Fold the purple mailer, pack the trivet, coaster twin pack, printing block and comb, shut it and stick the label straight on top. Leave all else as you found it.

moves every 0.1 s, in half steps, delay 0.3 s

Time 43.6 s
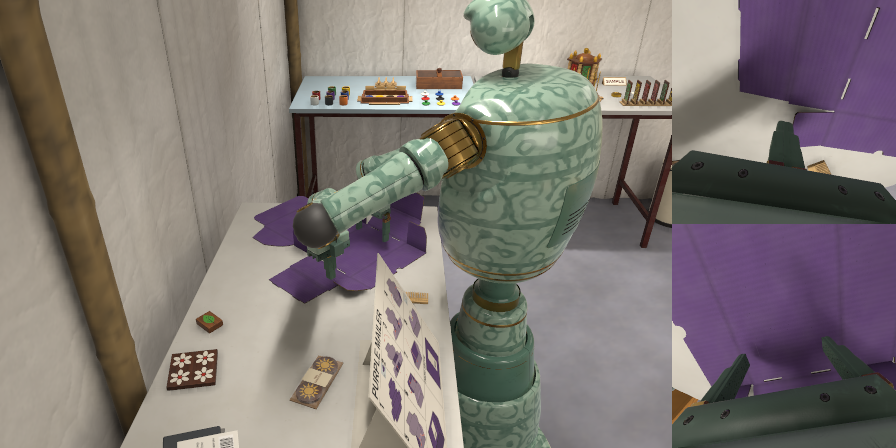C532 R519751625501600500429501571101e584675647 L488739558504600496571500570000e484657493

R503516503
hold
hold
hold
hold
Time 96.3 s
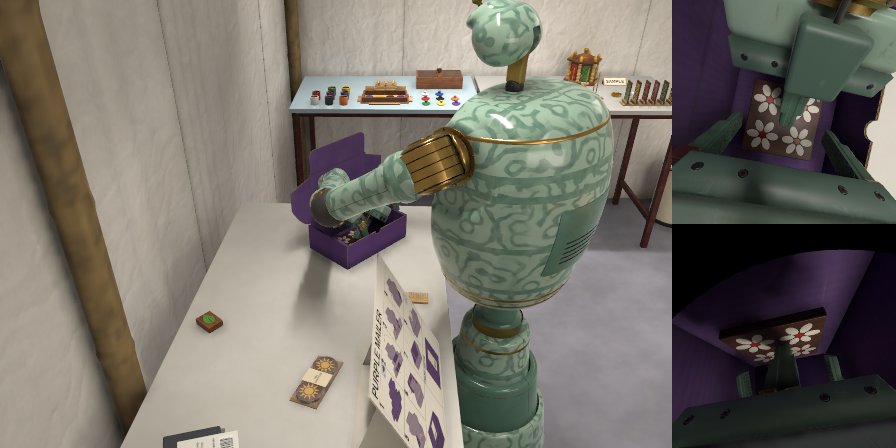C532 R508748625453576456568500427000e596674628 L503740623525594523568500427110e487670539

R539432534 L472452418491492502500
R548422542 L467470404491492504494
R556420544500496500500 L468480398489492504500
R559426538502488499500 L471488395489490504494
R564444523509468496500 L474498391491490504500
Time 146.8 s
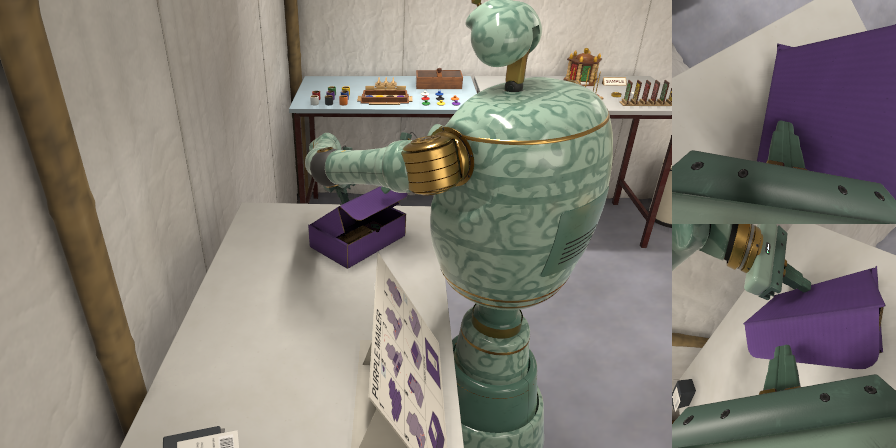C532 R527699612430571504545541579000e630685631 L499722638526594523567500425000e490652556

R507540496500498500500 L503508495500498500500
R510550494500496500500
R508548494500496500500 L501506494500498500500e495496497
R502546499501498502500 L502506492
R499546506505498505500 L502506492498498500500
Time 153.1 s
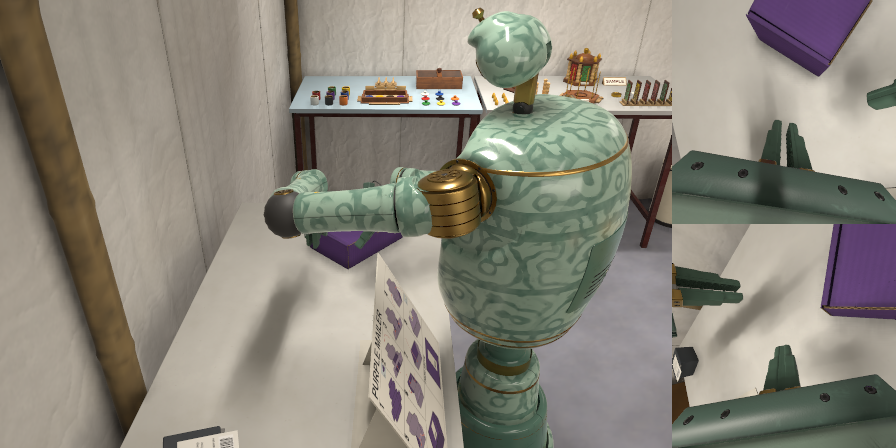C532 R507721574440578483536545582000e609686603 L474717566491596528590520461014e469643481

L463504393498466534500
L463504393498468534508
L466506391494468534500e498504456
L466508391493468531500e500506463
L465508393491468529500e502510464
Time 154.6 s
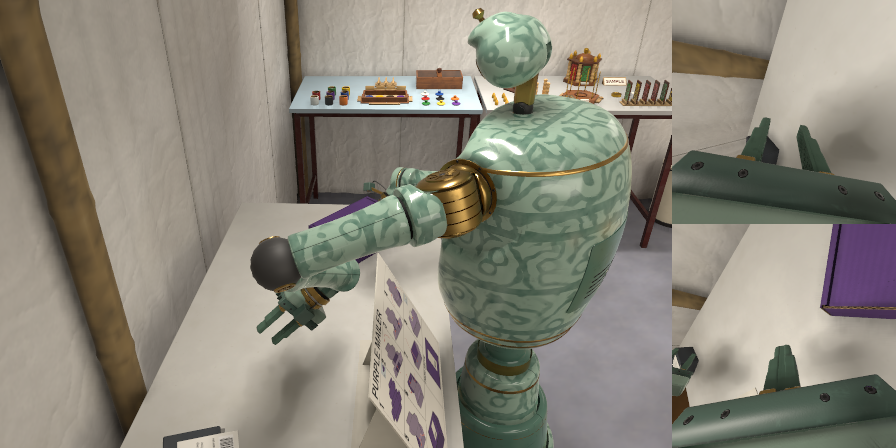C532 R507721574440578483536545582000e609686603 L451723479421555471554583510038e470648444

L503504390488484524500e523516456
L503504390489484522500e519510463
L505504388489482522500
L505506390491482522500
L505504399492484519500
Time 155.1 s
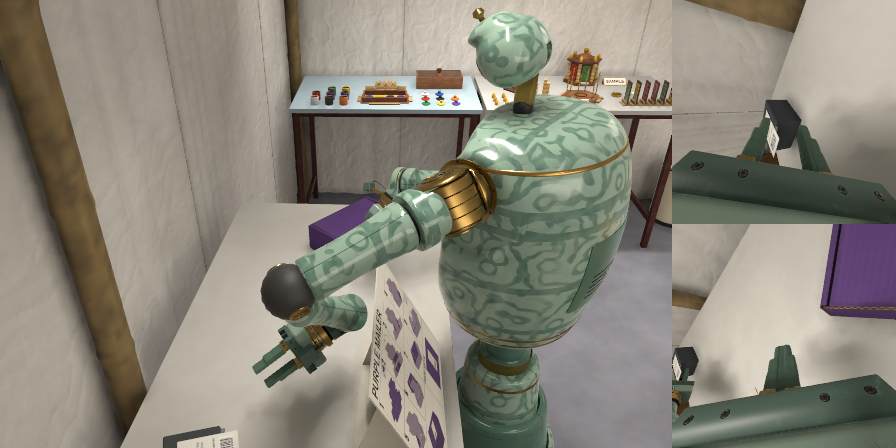C532 R507721574440578483536545582000e609686603 L452725452418535456536593508038e476652432

L502502437493490511500
L501500478
hold
hold
hold
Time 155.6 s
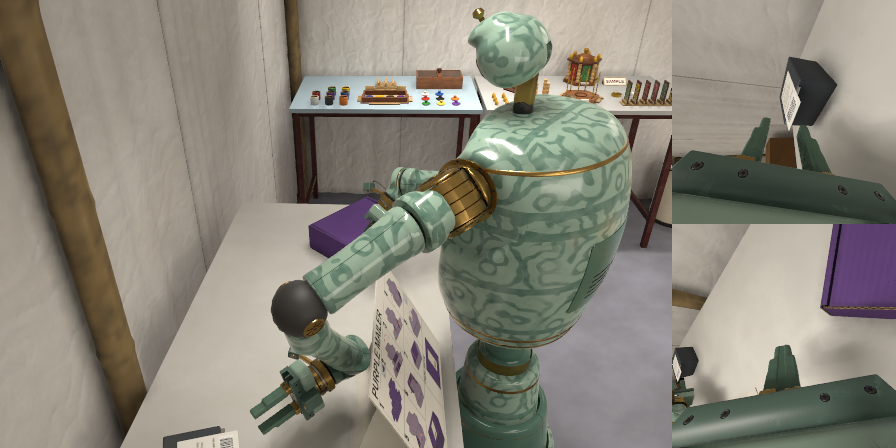C532 R507721574440578483536545582000e609686603 L453726430420519444520598505038e480654426

hold
L488510491
L475520482
L468522478e502504499
L469520476e506504493
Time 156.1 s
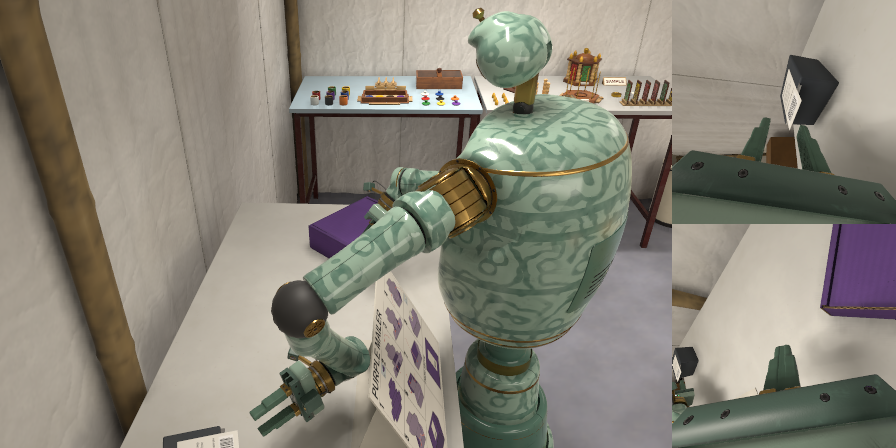C532 R507721574440578483536545582000e609686603 L453726429420520443521598505038e480654426

L470516477e506502491
L470510479
L475506482
L481504485
L490502491
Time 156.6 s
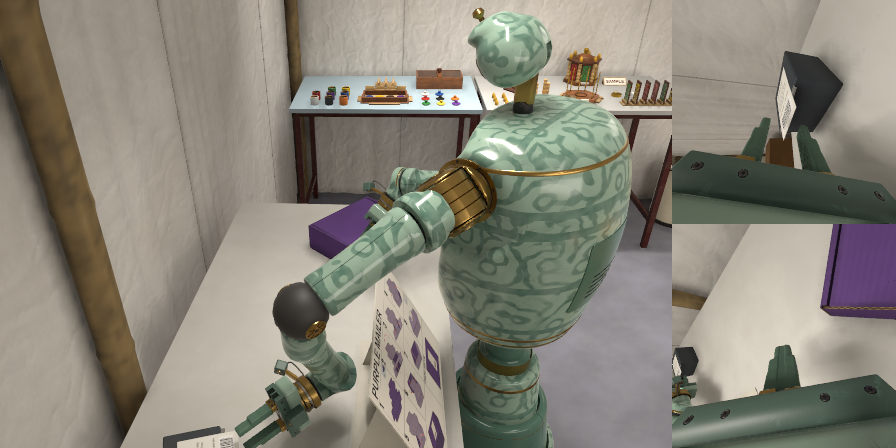C532 R507721574440578483536545582000e609686603 L444732423420519443520598504038e480655426

hold
hold
L500500500502500500462
L500500500
L500498500500500500500
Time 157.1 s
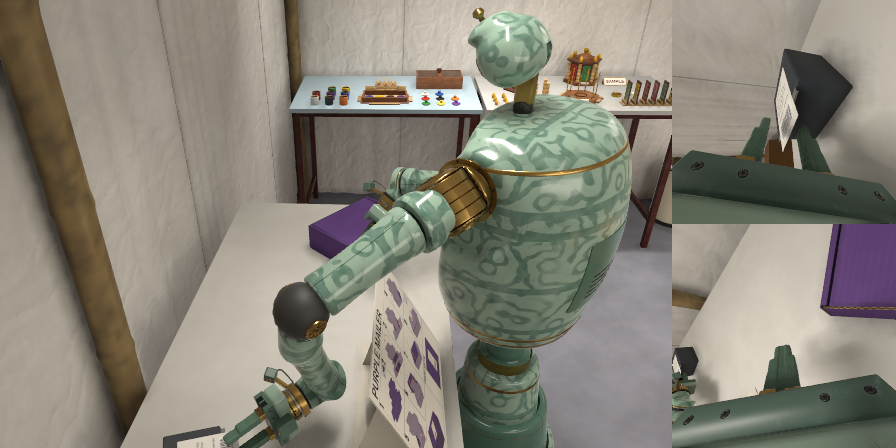C532 R507721574440578483536545582000e609686603 L441732421420519443520598505038e480654425

L502498500
hold
L502494500
L502486500
L502480500
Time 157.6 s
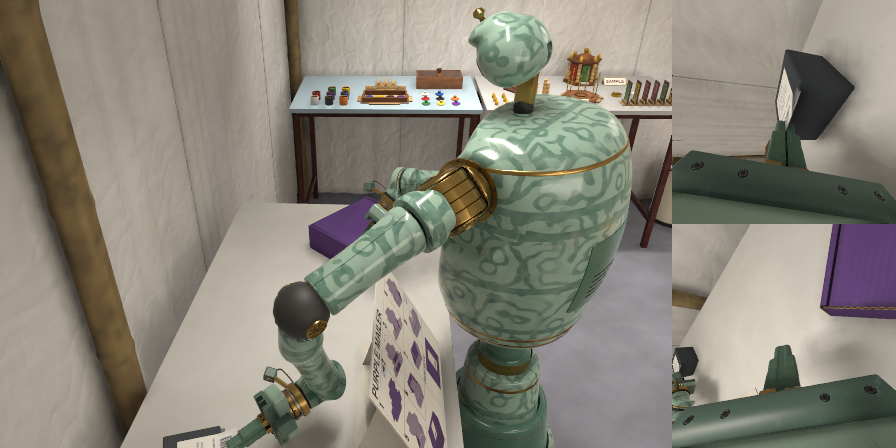C532 R507721574440578483536545582000e609686603 L441732421420519443520598505000e480654425

L504476501
L506468501
L505460503
L505454503
L505452503
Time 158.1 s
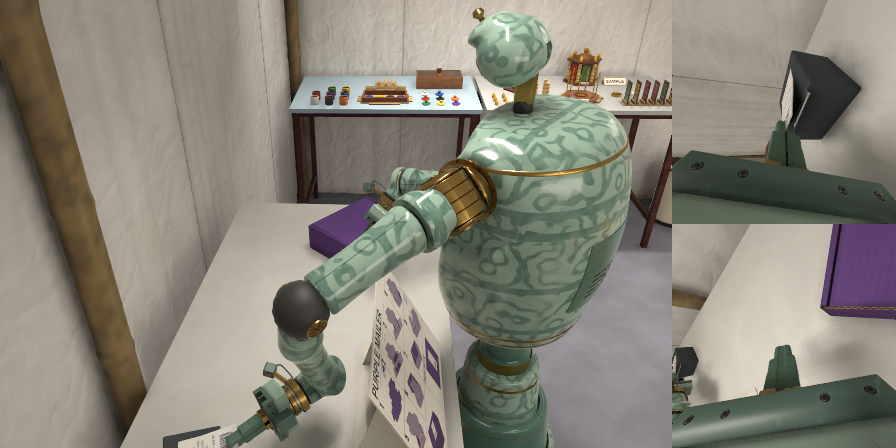C532 R507721574440578483536545582000e609686603 L441727421420520443521598505000e481650421

L507452504
L507454506
L503470503
hold
hold
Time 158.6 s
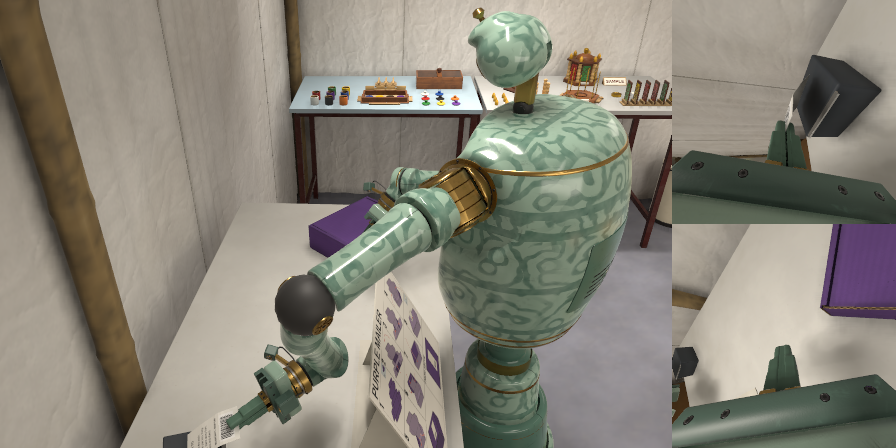C532 R507721574440578483536545582000e609686603 L443714422420520443521598505000e484642415

hold
B501499499
B504495496
B510488489
B517480481
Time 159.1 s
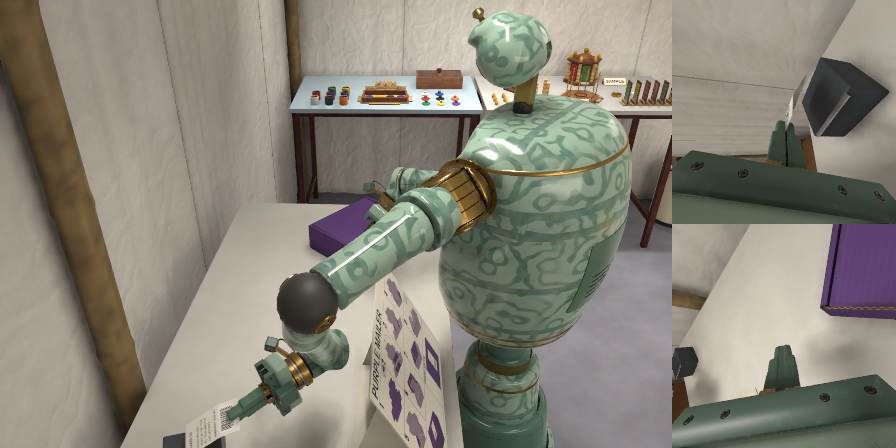C532 R507721574440578483536545582000e609686603 L443713422420520443520598505000e484642414

B522472474
B525468471
B527466469
B525468471
B522472474
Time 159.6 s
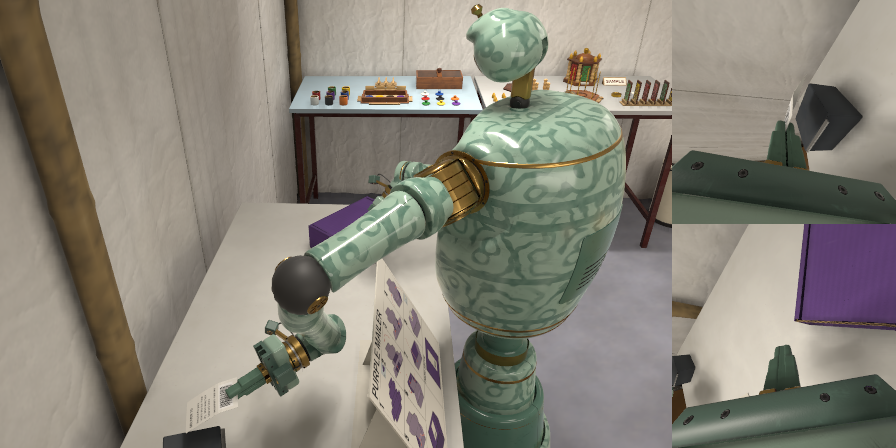C532 R513721591440579487541545579000e617686616 L439713444417520448521598504000e479642437

B517479481
B511488488
hold
hold
hold
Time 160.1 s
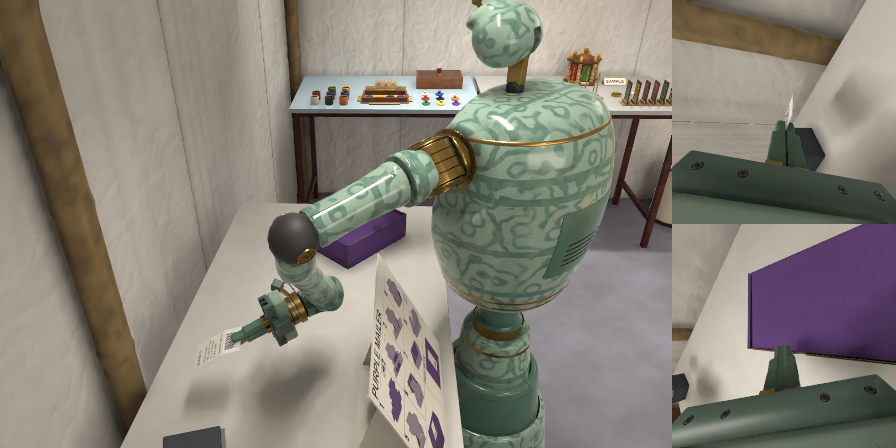C532 R523722617438578492548545575000e628686630 L436713478412519456521598501000e475642463

hold
hold
hold
hold
R499494514506476493500 L508500545503526497500
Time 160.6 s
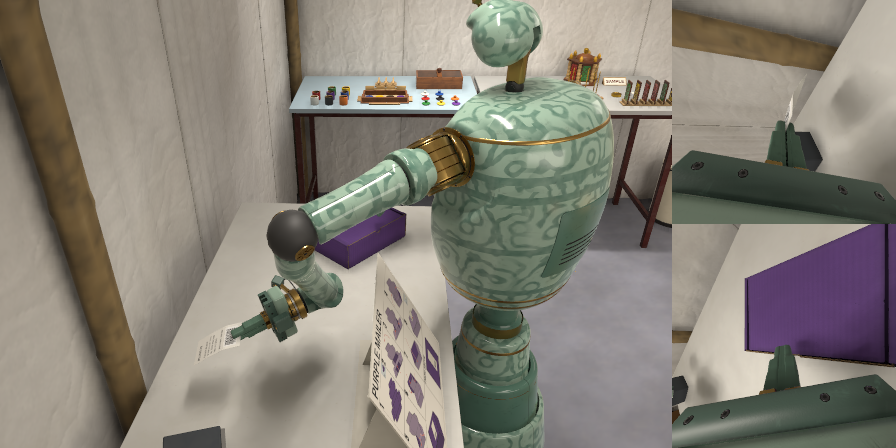C532 R523721617438578492548545575000e628686630 L436713477412519456521598502000e475642463

R497490530511452486510 L518500592504552493500
R495486540514442483509 L521502614504562493500
R493486537516442483507 L523502612504560493500
R493484539518440484500 L525500613501554494500
R494484542520440484514 L525496613501548496500
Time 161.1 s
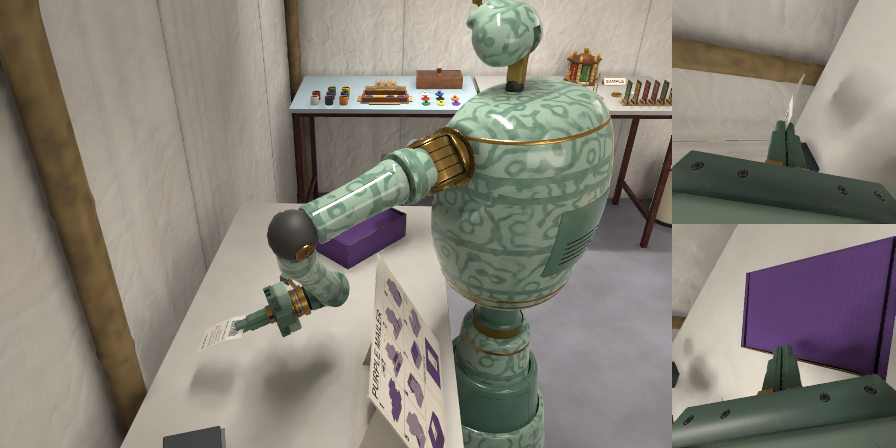C532 R522720621446583484533538586010e622678637 L438713489405523478524597498000e475642463

R493484548522436485500 L527492615499538498500
R493486548524434487500 L530488612496526499500
R493484550527432490500 L532486612496516501500
R493484550528432492500 L534484609494510501500e479532571
R492484552530432495500 L539482606494508501500
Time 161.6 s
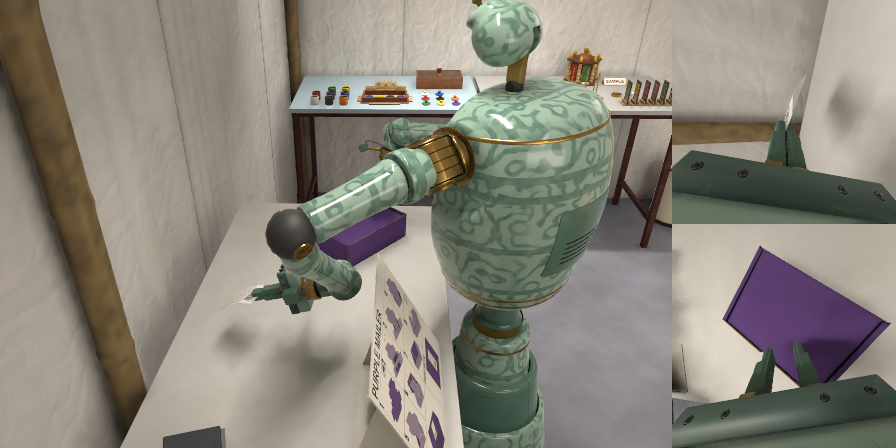C532 R520716634473593476479518596027e607665640 L445712522405527519524596487000e473645468

R493486548527436498500 L543480606496510501500
R495490530516460500500 L546482601496514501500
R497496512508484500500 L551482598494518499500e496524571
R500500500 L556480597494520499500e498518571
L558478596496522499500e500514572
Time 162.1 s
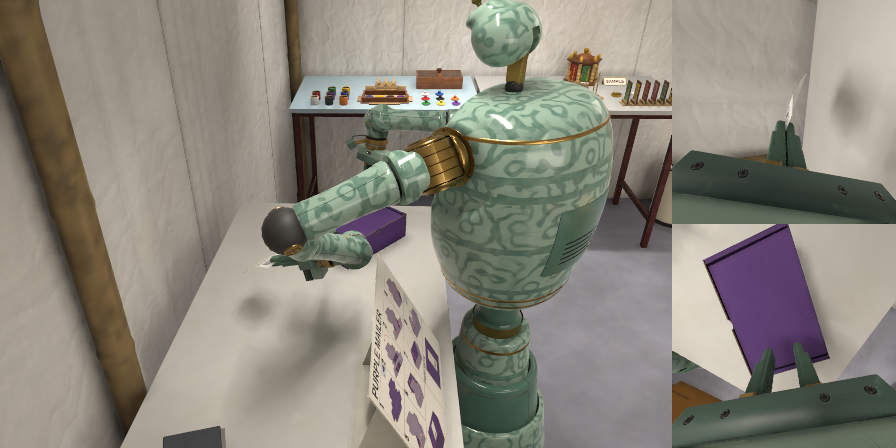C532 R518713645487598487433501574027e596658639 L453708547407527525523595480000e469654486

L562482594497524497500e504512571
L565486591497522497500e508514572
L568490590499520498500e515520577
L570496588500516498500e524528582
R502498500 L572502587e536538584
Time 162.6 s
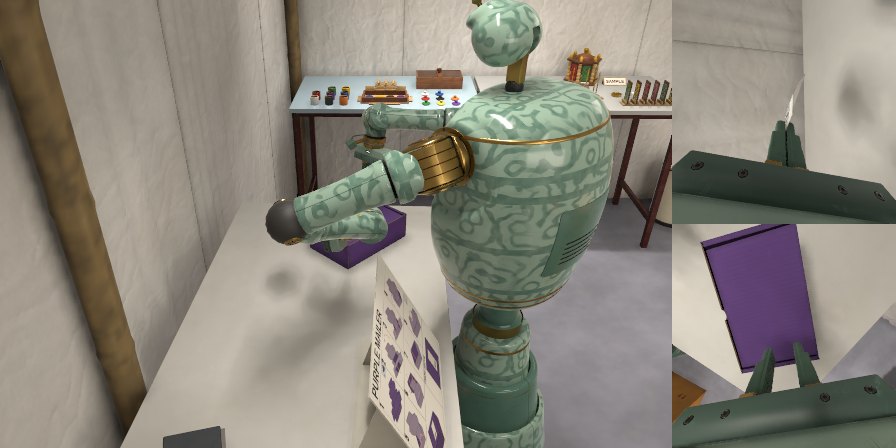C532 R518713646488599488431500572027e595658638 L470703575414531541520594471000e470658506

L575508585502504500500
L576516581502500500500
L578520580504496501500e574554581
L578524578506492501500e584550579
L577526575506490501500e593544575
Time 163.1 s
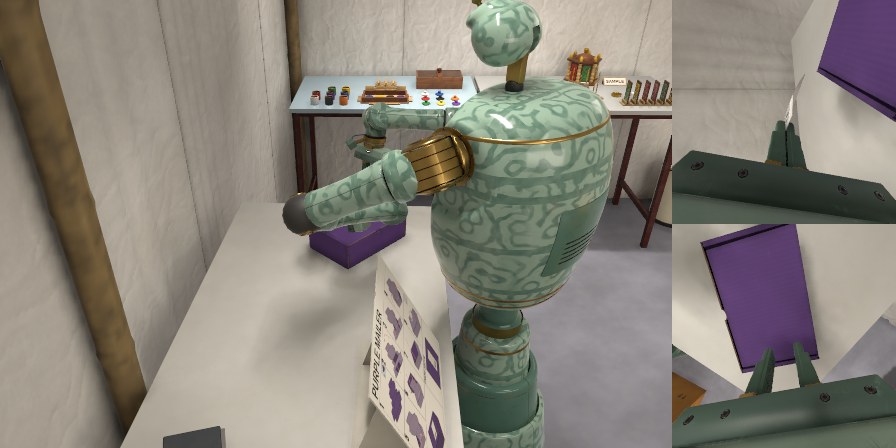C532 R518713646488599488431500572027e596658639 L486704596418531547518594470000e480669527

L577528573506488501500e600534572
L572528568506490501500e599520568
L554530551504492501500e577508551
L532534530502496499500
L514534511
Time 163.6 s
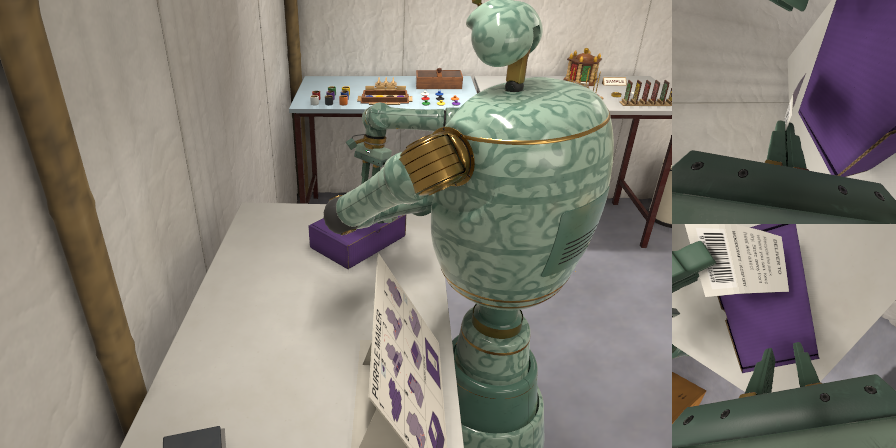C532 R518713646488599488431500572027e596658639 L506711617413529541520595475000e505680548

L503530503
L501526496
R497502495 L503522495
R478520472 L506520493
R456540449 L506520493
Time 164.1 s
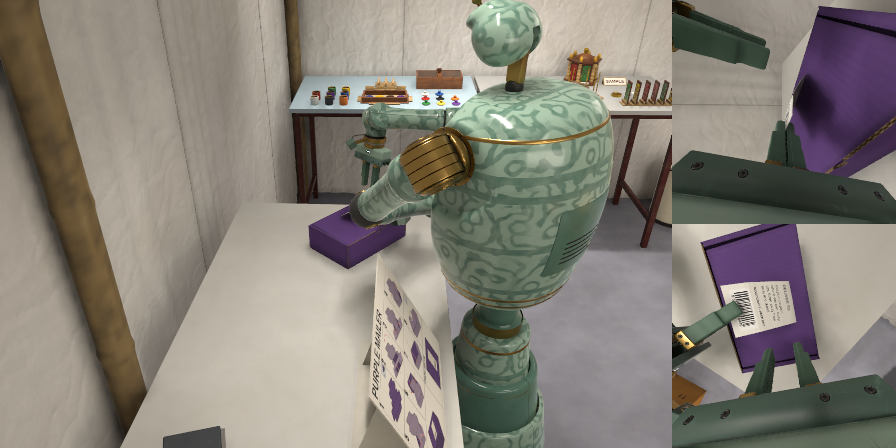C532 R518713646488599488431500572027e596658639 L512720623412529539521595477000e513681552

R447550436 L504522491
R448548441 L506520493
R466550459 L505518495
R485548478 L505516495
R496538493
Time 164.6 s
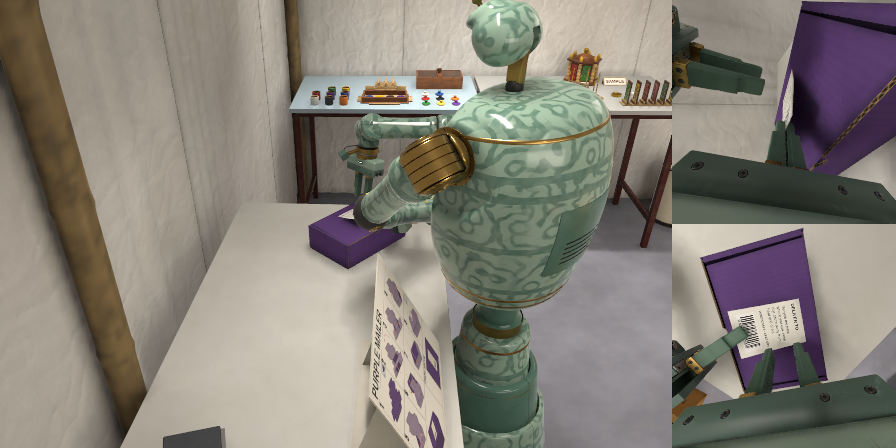C532 R508722634488599488431500572027e586661629 L514726621412529539521595477000e516682551

R498526500 L502502499
R500518500
R500514500
hold
hold
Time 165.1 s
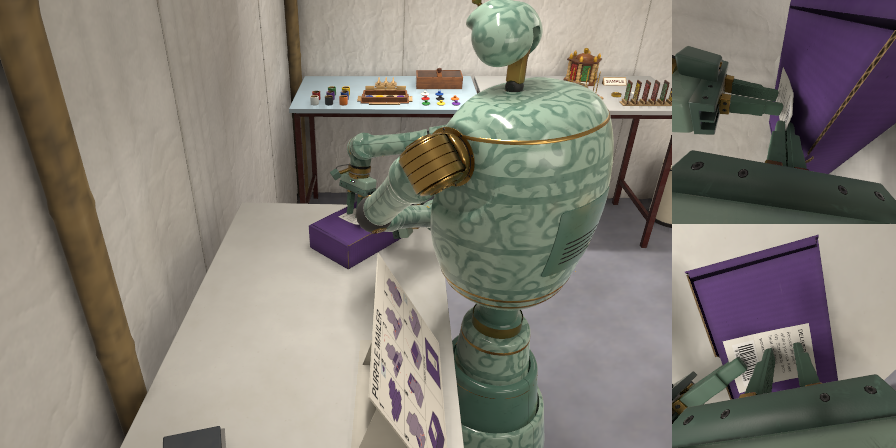C532 R506731631488599488431500572027e582663623 L514729620412529539521595477000e517683551

hold
L502494500501500502510
hold
hold
R500508500
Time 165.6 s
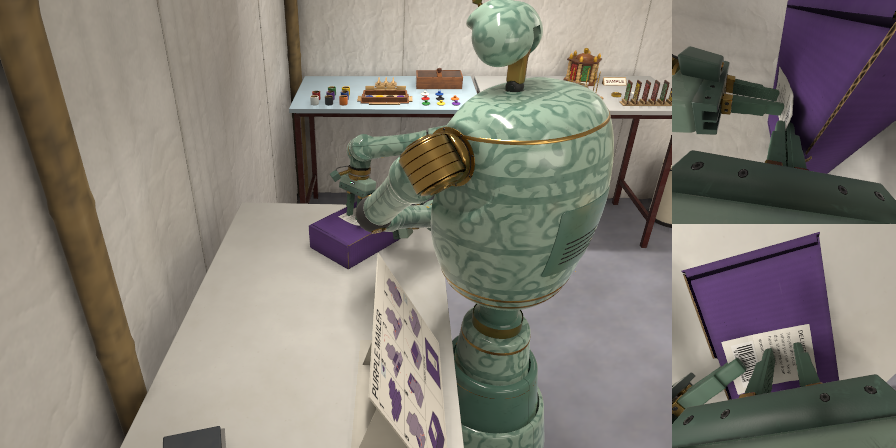C532 R506731631488599488431501572027e581663623 L514729620413530539522595477000e517683551

L505500497
L516498491e506502499
L526492485
L525480473
R500506500 L513468460
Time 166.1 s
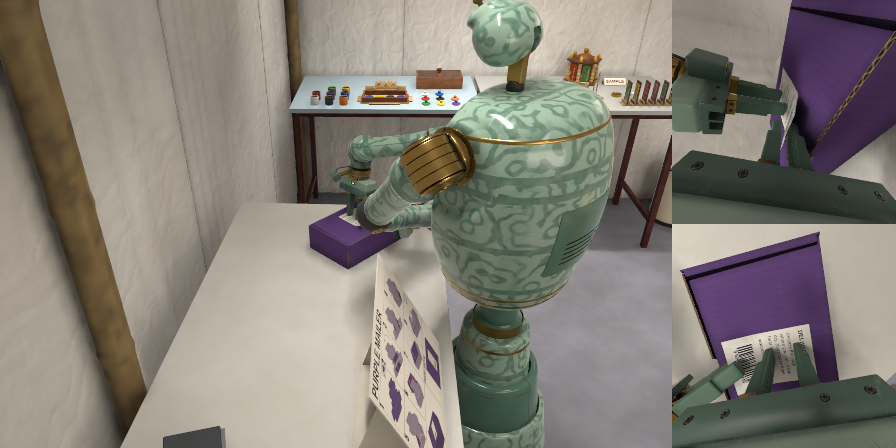C532 R506732631488599489431500572027e582663623 L515728620412528539521595477010e517683551

R502490499 L494454447
R505474495 L478450444502498500500
R519470482 L480464461e476522451
R532480466 L491484484
R537500463
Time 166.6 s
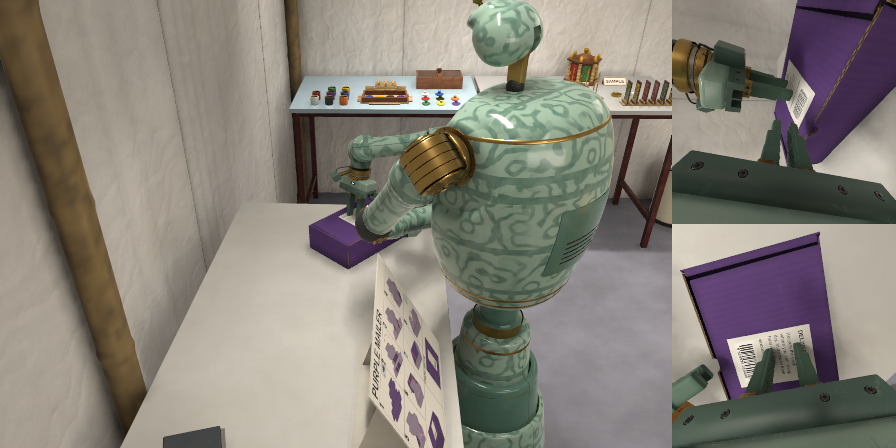C532 R506729631488599488431500572027e583663624 L517719609413529539522595477010e512689540

R532514468 L500498500
R519522482
R506522491
R500520498
R500516500
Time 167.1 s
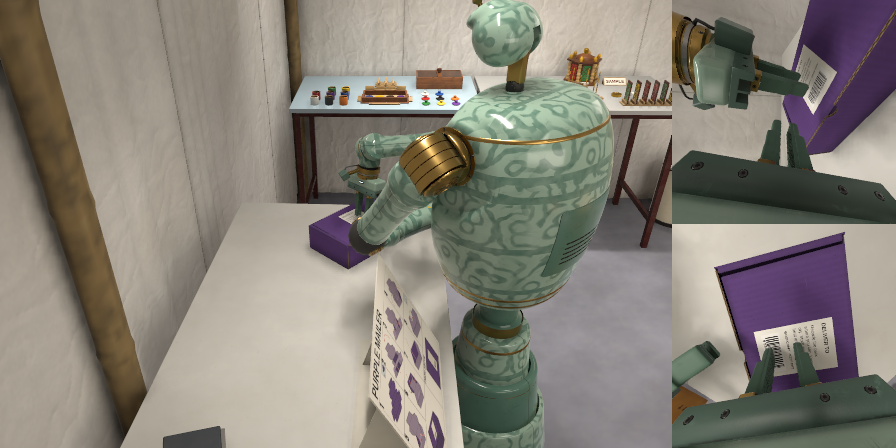C532 R513730624487599489431500572027e592668629 L516717607412528539521595478010e512691538

R500510498
hold
hold
R502510499498500500500
R502506500
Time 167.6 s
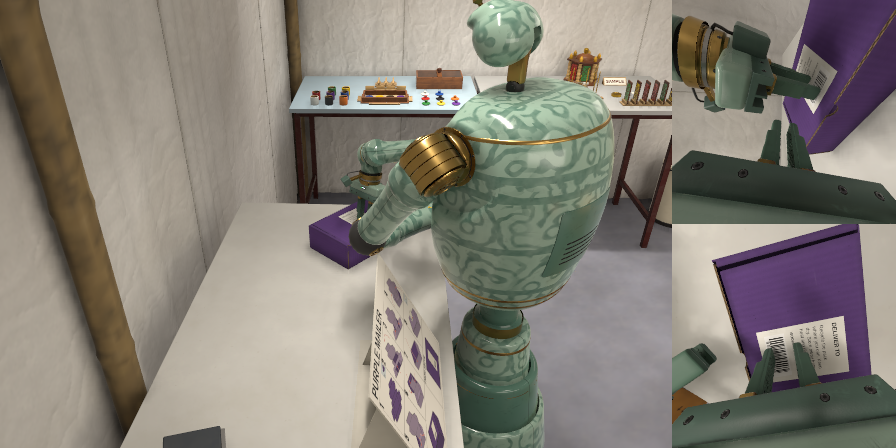C532 R513732623487599489431499572027e592669628 L517717607412528539521595478010e512691538

R505488505498502500500
R509464512499504498503 L498498501
R522446536499512498500 L483484502
R534444557497518497508 L467470503e474492490
R541446571497522497500 L456464504e466486488
R541446571497522497509 L454466506500500500503e463482493
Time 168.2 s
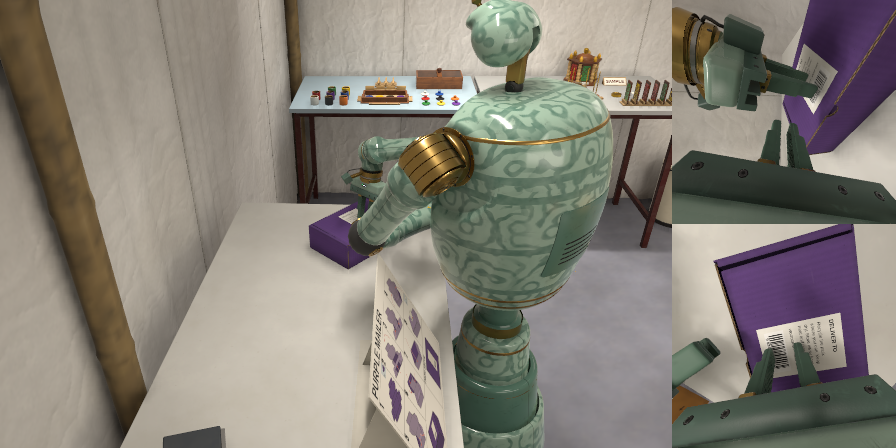C532 R516726627487599489434500575030e594667632 L515716607412528539521595478010e511690537

R543446572497522497500 L454464506
R543448572497522497510 L455464506500500500525
R541446571497522497500 L455464506
R538450566497520495509 L458466505500500500528
R525468543499514498500 L473478502
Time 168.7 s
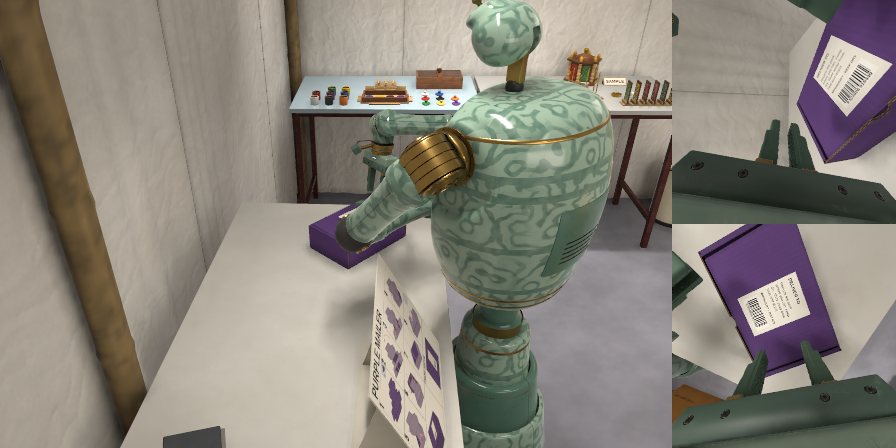C532 R525713644487598488449503586057e605660643 L504708608412529539521595478028e501685535

hold
R502498500500500500500
R500500498
hold
hold
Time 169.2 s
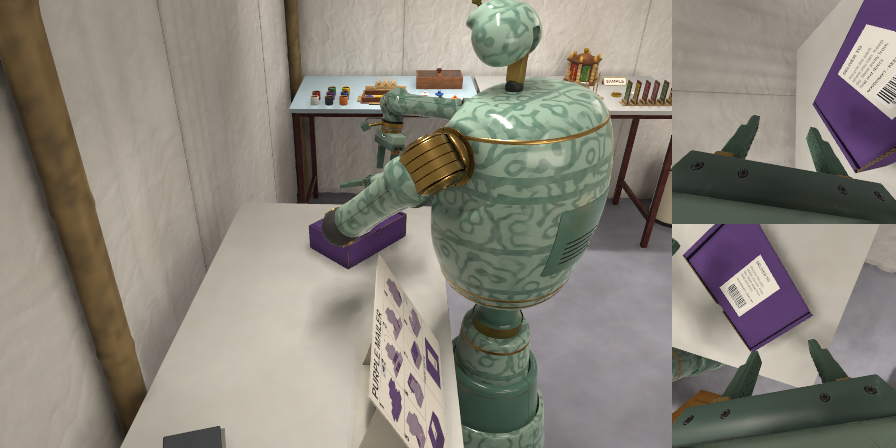C532 R532705655487598488459506591066e609655646 L497702609412529539521595478066e496682535

hold
hold
hold
R500498498
hold
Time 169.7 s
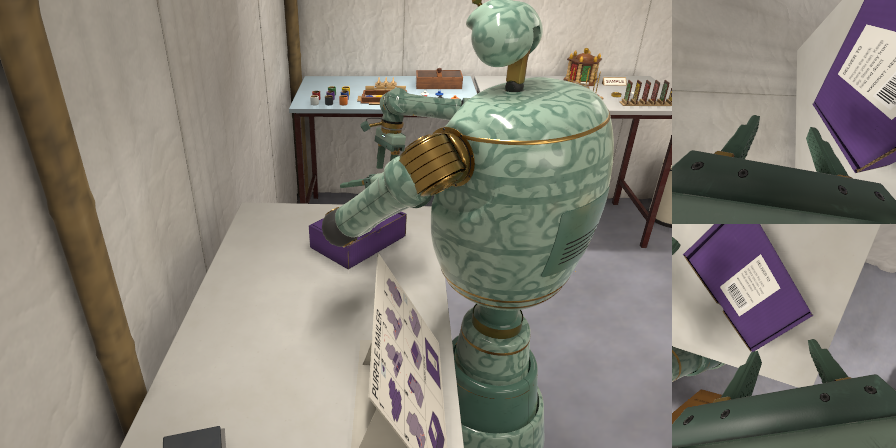C532 R532705655487598488459506591066e609655646 L497702609412529539521595478066e496682535

hold
hold
hold
hold
hold
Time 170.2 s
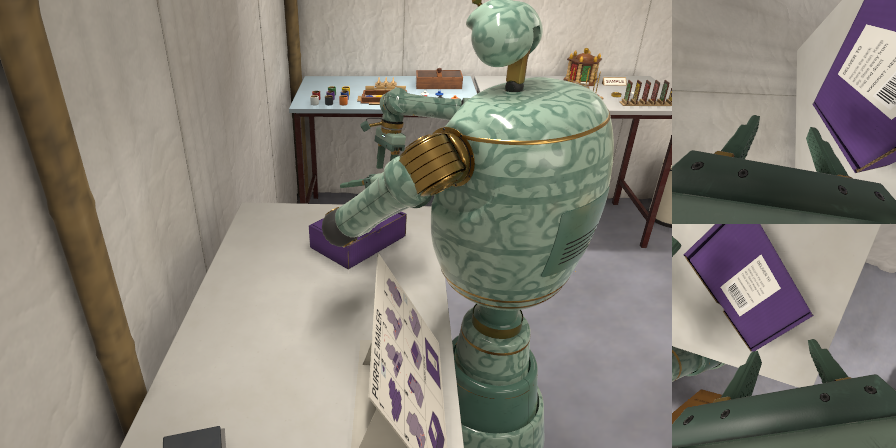C532 R532705655487598488459506591066e609655646 L497702609412529539521595478066e496682535

done
